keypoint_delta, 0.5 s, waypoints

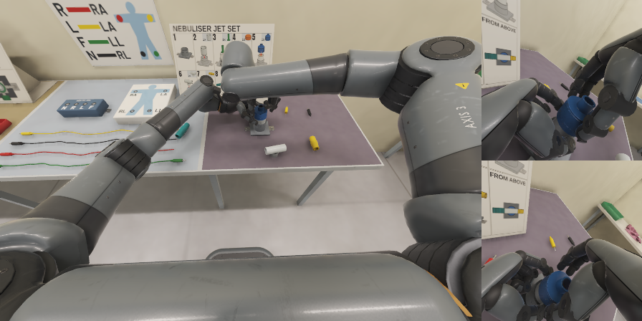R 77 384 492, 1 100 0, 88 -1 48, 59, tips 17 9 123, 27 83 125, 6 85 124, -13 40 64. L 72 427 499, 73 38 -57, -62 1 -78, 21, tips 16 -20 123, 26 -70 125, 6 -45 63, -14 -43 56. Base. Camera 482, 0 82 57, 100 0 0

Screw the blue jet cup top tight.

R499502500561500464440501536t500501500i500499500m500497500r500500502 L498503501509501512491501489t502472492i498528490m500500500r500500500 B500500500
